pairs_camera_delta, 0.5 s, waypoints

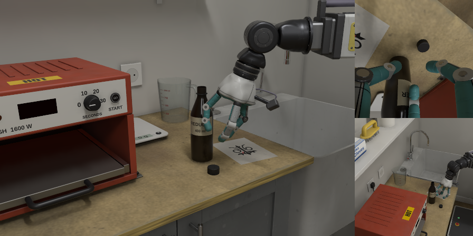R 107 34 882, -33 89 31, -79 -9 -60, 46, tips 0 -31 147, 27 15 146, -26 16 147. Camera 401, -2 -95 -31

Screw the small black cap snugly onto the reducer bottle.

position x=+2 y=+4 z=-5 rotation rx=-0.2 ry=+0.3 rz=-0.9 grip=+1 index index_x=+1 index_y=+0 index_z=+0 middle middle_x=+0 middle_y=+0 middle_z=+0
